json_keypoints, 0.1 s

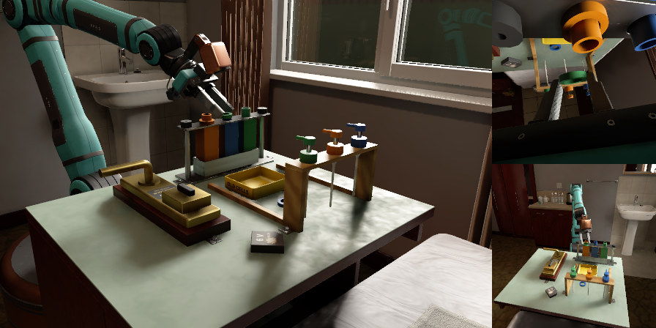R 512 126 177, 72 28 -64, -36 93 0, 36. Camera 1263 -512 386, -68 65 -33, 69 73 1
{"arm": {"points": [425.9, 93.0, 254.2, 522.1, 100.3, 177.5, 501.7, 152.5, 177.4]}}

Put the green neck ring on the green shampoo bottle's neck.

{"arm": {"points": [400.1, 148.6, 263.5, 492.6, 170.3, 186.7, 471.5, 211.2, 186.7]}}
